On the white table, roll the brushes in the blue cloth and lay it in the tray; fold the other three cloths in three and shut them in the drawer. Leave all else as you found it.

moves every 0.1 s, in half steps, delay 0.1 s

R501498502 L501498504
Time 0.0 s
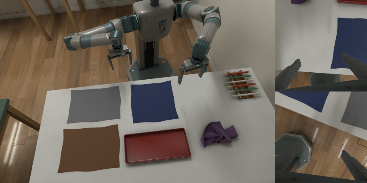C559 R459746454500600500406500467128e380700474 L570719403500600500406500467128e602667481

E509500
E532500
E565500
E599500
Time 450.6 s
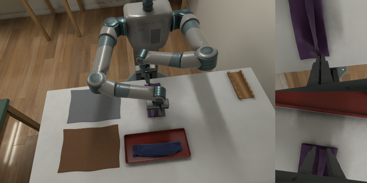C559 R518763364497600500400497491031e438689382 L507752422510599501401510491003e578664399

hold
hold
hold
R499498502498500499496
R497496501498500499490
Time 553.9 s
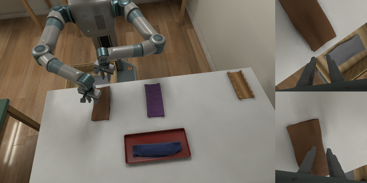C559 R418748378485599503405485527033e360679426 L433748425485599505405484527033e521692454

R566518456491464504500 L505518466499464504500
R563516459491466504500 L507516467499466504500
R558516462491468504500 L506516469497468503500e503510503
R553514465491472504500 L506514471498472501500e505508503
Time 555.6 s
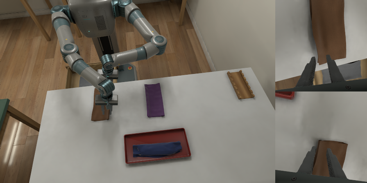C559 R439755364482598487402481492033e390685433 L435754414481598497402481490033e523695455

hold
hold
hold
R497508505 L498508501
R497518503500500500503 L496518501
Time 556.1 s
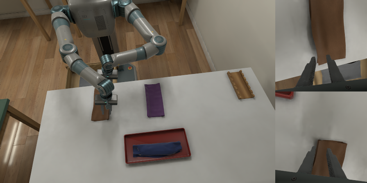C559 R438754364482598487402481492033e389685433 L435754414481598497402481490033e522695455

R495528503 L493528502
R495530503 L494532500
R495530503 L496530501
R497526503 L496528501
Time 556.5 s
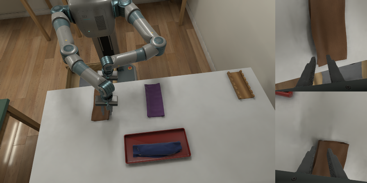C559 R438759364482598488402481492036e389687433 L434759413481598497402481490033e522698455

R497524503 L497524503
R497520503 L497522503
R497518505 L498520501
R497514505 L498516501
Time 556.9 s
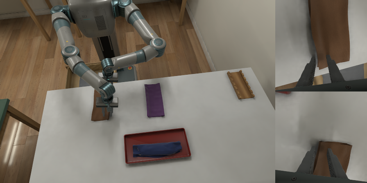C559 R438763364482598488402481492036e390690433 L434763414481598497402481490033e522700455

R497510505
hold
hold
R495502505500500500496 L498500501500500500496
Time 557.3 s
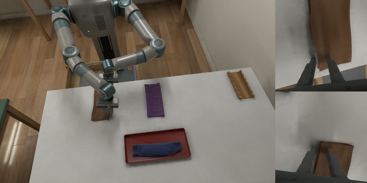C559 R438764364482598487402481492036e390690433 L434764413481598497402481490033e522701455

R493502504500500500492 L496500501500500500493
R489502503 L494500500
R487500501500500500496 L491498502500500500496
R487500503 L489498501
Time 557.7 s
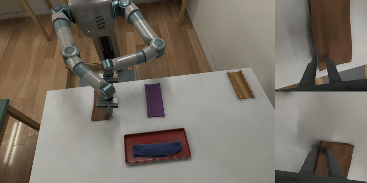C559 R438764364482598487402481492024e389690433 L434765413481598497402481490022e521701455

R487500501500500500495 L491498502500500500496
R489500503 L492496500
R489498503500500500495 L492496500500500500496
R489498503
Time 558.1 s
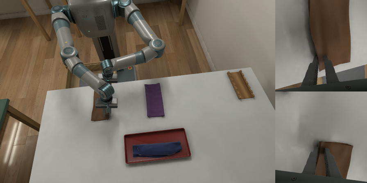C559 R437764364482598488402481492015e387690432 L433765413481598497402481490014e520701455

R489498503500500500496 L491498502500500500496
R491498502 L493498502
R491498504500500500497 L491498502500500500497
hold
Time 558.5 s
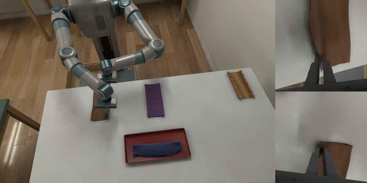C559 R435765364482598488402481492008e386690432 L432764413481598498402480490006e520701454

R491496504500500500497 L493496502500500500497
R491496502 L494496500
R491496502500500500503 L493500502
R493498502
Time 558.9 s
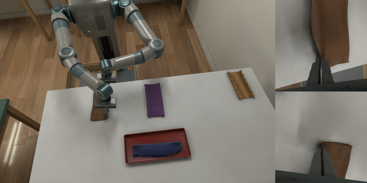C559 R434764364482598488402481492003e385690431 L431764413480598498402480490005e519701454

hold
R495498503500500500495 L498500501
hold
hold
hold
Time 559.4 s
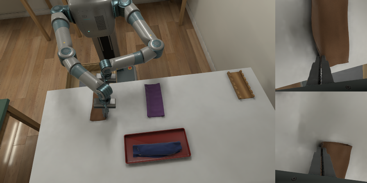C559 R434764364482598488402481492004e385690431 L431764413480598498402480490005e519701454

hold
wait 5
R497490503 L498492501
R495480503499500498500 L495484503499500498500
R495470503499500496500 L495474503499500496500
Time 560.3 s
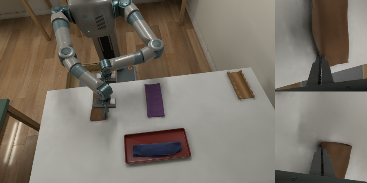C559 R434763364482598488402481492003e384689431 L431763413480598497402480490004e519700454

R493464502 L493466502
R493458504502500494500 L493460502502500494500
R493456504 L493456502502500494500
R489454503502498494500 L492454500502500494500
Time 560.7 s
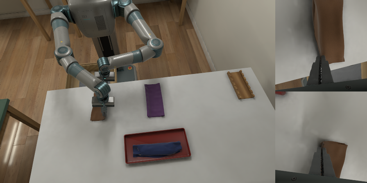C559 R433758364484598488402483492003e382686430 L430758413483598498402483490004e518698453

R487452501502498494500 L487452501502500494500e480464488
R485448500502498494500 L485448500500500494500
R483444502502500494500 L482444499500500494500
R479446503503500495500 L481446501500500494500
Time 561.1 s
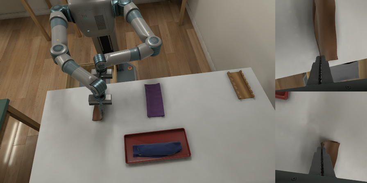C559 R432750363488599489401487491003e376680429 L428750413486599498401486490004e513690450

R479444503504500493500 L479444501502500494500
R477444502506500493500 L479444503502500492500
R476442506506500493500 L476444504500500492500
R475444510508500494500 L475444508500500492500
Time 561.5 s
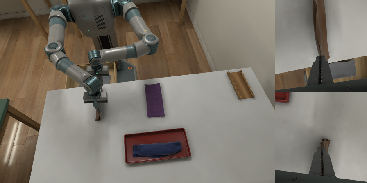C559 R428741363491599491401490491003e372676428 L425741413490600499401490490004e508684448

R472444511508500494500 L474446512500500492500
R476450512508500494500 L476450512
R480460511505500495500 L478460511501500496500
R485474508505500497500 L488472507
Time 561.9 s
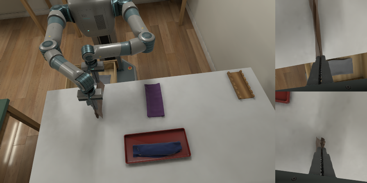C559 R424734365494600495401494490003e367672428 L421733414494600499401494490004e503679446

R492484506 L492486506501500498500
L497494505
hold
hold
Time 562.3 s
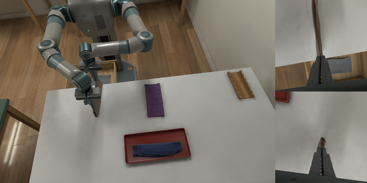C559 R424732365495600497401495490003e366671428 L420732415494600499401494490004e502678446

L499498502
hold
R499500504
R501500502 L501498502
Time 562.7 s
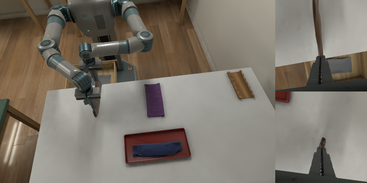C559 R424732365495600497401495490003e367671428 L420732415495600499401494490004e502677446

hold
hold
R499498504
L499498502
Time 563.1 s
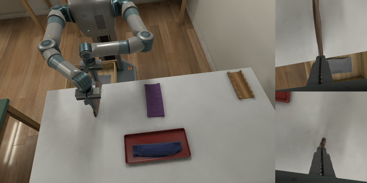C559 R424732365495600497401494490003e367671428 L420732415494600499401494490004e502677446

hold
hold
hold
hold
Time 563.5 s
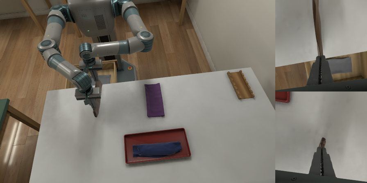C559 R424732365495600497401494490003e367671428 L420732415495600499401494490004e502677446

hold
hold
hold
hold
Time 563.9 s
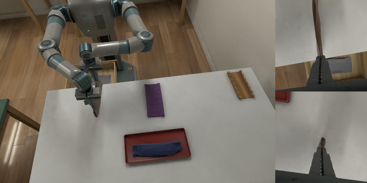C559 R424732365495600497401494490003e367671428 L421732415495600499401494490004e502677446

hold
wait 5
R488498513500504500500 L499498510500506500500
R479498523500512500500 L501498521499512502500
R468498533502518501500 L502498532499518502500
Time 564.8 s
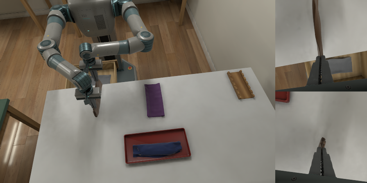C559 R423732366494600496400494492003e364671427 L421732415494600499400494493004e502678446

R460498541502522501500 L502498540499522502500
R456498546504526501500 L503498544501526502500
R453498552503528503500 L504500547501528502500e519504507
R450498555505530503500 L504500547501530502500
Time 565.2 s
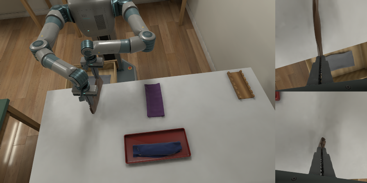C559 R416732372493600498400494506003e353670426 L421732422493600500400493506004e505678447

R449498557505532503500 L503498549501532502500
R449496557503532503500 L504498547501532502500
R449496557503532503500 L503498544501532502500
R451496557504532501500 L504498540499532502500
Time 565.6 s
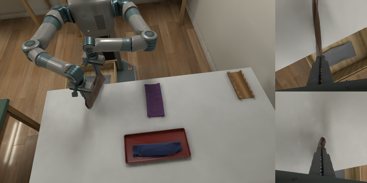C559 R409732381492600501403492523003e342669427 L422732429491600502403491523004e508679448

R453498560504532501500e440494507 L502500538500532500500
R453500560504532501500 L503500536502532501500
R452502562503534503500 L503502536502532501500
R452502564503534503500 L503502534501534502500
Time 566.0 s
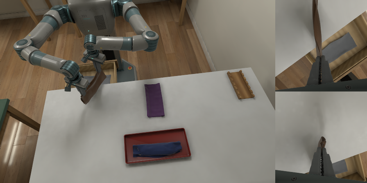C559 R401732390491600504409491539003e332668428 L422732434491600503409491540004e509680449

R451504566503536503500 L504504532501534502500
R451504567504536501500 L502504530501536502500
R451506567501536502500 L502506530502536501500
R453506568501536502500 L502506530502536501500
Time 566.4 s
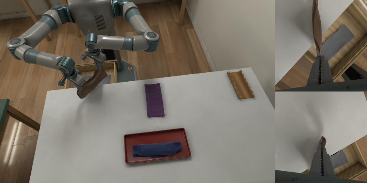C559 R393733400491599506418489557003e321668430 L423733439491599506418489557004e510682449

R455506569503536503500 L502508530501536502500
R456506571503534503500 L502508530501534502500
R458506571503534503500e447500519 L502508532503534503500
R460506572503532503500e451496520 L500508531503534503500
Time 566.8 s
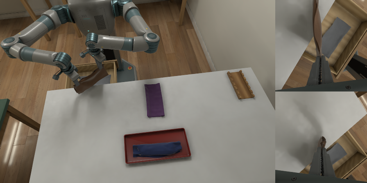C559 R386735411491599509431488571003e312668433 L423734443491599508431488571004e511684449

R464506573503532503500 L499508533503532503500
R466508574503532503500 L497508532501532502500
R468508574503532503500 L495508534501530502500
R468508578503532503500 L493508533501532502500
